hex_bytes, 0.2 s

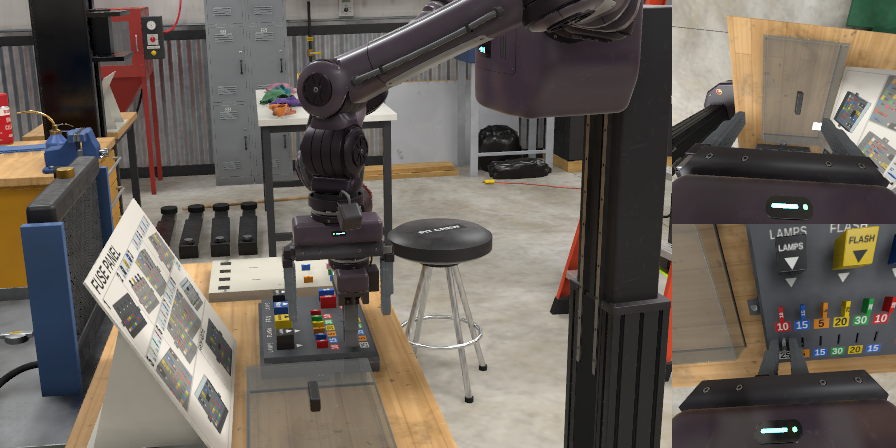R 8 534 1281, 0 100 1, -10 -1 99, 14. L -8 402 1061, 0 100 0, -99 0 -10, 110. Base. Camera 565, -1 26 96, 100 3 0

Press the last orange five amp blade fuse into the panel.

80C838764800800800DF0800800800800800800000800800800
